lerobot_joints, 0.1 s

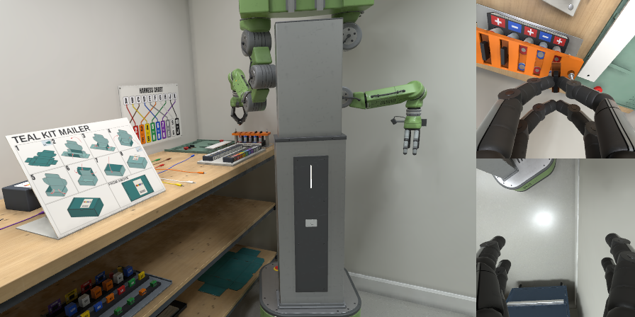R joints 98 -47 71 75 138 122 68, 40 -479 37, 0 0 -100, 89 -46 0, 126, tips 18 -74 147, 18 74 147, -18 74 147, -18 -74 147. L joints 19 -29 67 81 54 -131 -62, 467 305 152, 27 -1 -96, 6 100 0, 1, tips 18 8 147, 18 -9 147, -18 -4 146, -18 7 146. Torso joints 808. Base. Camera -1508 200 370, 97 6 -22, 5 -100 -5
{"right_j1.pos": 98.2, "right_j2.pos": -47.1, "right_j3.pos": 70.8, "right_j4.pos": 74.5, "right_j5.pos": 138.0, "right_j6.pos": 121.8, "right_j7.pos": 67.5, "right_grip.pos": 100, "right_thumb_x.pos": 18.4, "right_thumb_y.pos": -73.8, "right_thumb_z.pos": 146.7, "right_index_x.pos": 18.4, "right_index_y.pos": 73.7, "right_index_z.pos": 146.7, "right_middle_x.pos": -18.4, "right_middle_y.pos": 73.7, "right_middle_z.pos": 146.7, "right_ring_x.pos": -18.4, "right_ring_y.pos": -73.7, "right_ring_z.pos": 146.7, "left_j1.pos": 19.4, "left_j2.pos": -28.6, "left_j3.pos": 67.1, "left_j4.pos": 80.5, "left_j5.pos": 54.0, "left_j6.pos": -131.3, "left_j7.pos": -62.5, "left_grip.pos": 1, "left_thumb_x.pos": 18.3, "left_thumb_y.pos": 8.1, "left_thumb_z.pos": 146.5, "left_index_x.pos": 18.4, "left_index_y.pos": -8.6, "left_index_z.pos": 147.0, "left_middle_x.pos": -18.4, "left_middle_y.pos": -4.2, "left_middle_z.pos": 146.3, "left_ring_x.pos": -18.4, "left_ring_y.pos": 6.7, "left_ring_z.pos": 145.8, "t1.pos": 807.9, "forward.pos": 0.0, "left.pos": 0.0, "turn_left.pos": 0.0}

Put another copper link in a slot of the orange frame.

{"right_j1.pos": 98.2, "right_j2.pos": -47.1, "right_j3.pos": 70.8, "right_j4.pos": 74.5, "right_j5.pos": 138.0, "right_j6.pos": 121.8, "right_j7.pos": 67.5, "right_grip.pos": 100, "right_thumb_x.pos": 18.4, "right_thumb_y.pos": -73.8, "right_thumb_z.pos": 146.7, "right_index_x.pos": 18.4, "right_index_y.pos": 73.6, "right_index_z.pos": 146.7, "right_middle_x.pos": -18.4, "right_middle_y.pos": 73.6, "right_middle_z.pos": 146.7, "right_ring_x.pos": -18.4, "right_ring_y.pos": -73.6, "right_ring_z.pos": 146.7, "left_j1.pos": 15.5, "left_j2.pos": -30.2, "left_j3.pos": 65.2, "left_j4.pos": 82.3, "left_j5.pos": 54.9, "left_j6.pos": -129.9, "left_j7.pos": -67.9, "left_grip.pos": 0, "left_thumb_x.pos": 18.3, "left_thumb_y.pos": -3.0, "left_thumb_z.pos": 141.6, "left_index_x.pos": 18.4, "left_index_y.pos": 8.5, "left_index_z.pos": 139.3, "left_middle_x.pos": -18.4, "left_middle_y.pos": 11.2, "left_middle_z.pos": 138.4, "left_ring_x.pos": -18.4, "left_ring_y.pos": -6.6, "left_ring_z.pos": 139.1, "t1.pos": 807.9, "forward.pos": -0.1, "left.pos": 0.0, "turn_left.pos": 0.0}
